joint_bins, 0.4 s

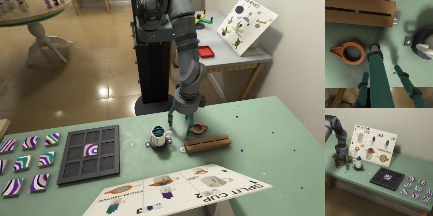R joints 17 -27 58 85 -11 42 -48, 631 30 821, 0 0 -100, 74 -68 0, 88. Torso joints 786. Camera 1018 -137 1427, -63 12 -76, 19 98 0

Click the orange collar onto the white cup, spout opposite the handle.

128 128 122 130 127 133 127 174 128
